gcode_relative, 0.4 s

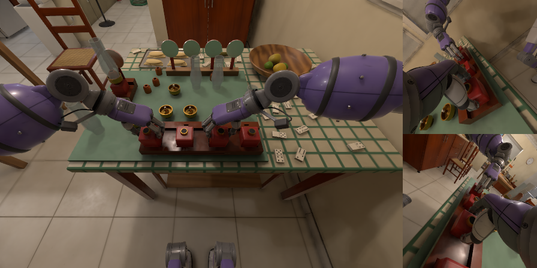R 448 -59 87, 5 11 -99, 1 99 11, 51, tips 15 13 124, 24 79 126, 6 79 125, -10 42 56. L 445 168 90, 9 -10 -99, 2 99 -10, 51, tips 15 -12 125, 23 -78 126, 6 -78 126, -10 -43 56. Base. Head 0 56. Camera 174 0 484, 57 0 -82, 0 -100 0

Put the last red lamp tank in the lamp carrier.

T1 G91 G1 X4.5 Y4.8 Z-9.2 A-3.5 B3.3 C0.0 S35.8
T2 G91 G1 X4.2 Y-5.6 Z-10.4 A3.2 B3.8 C0.1 S36.2
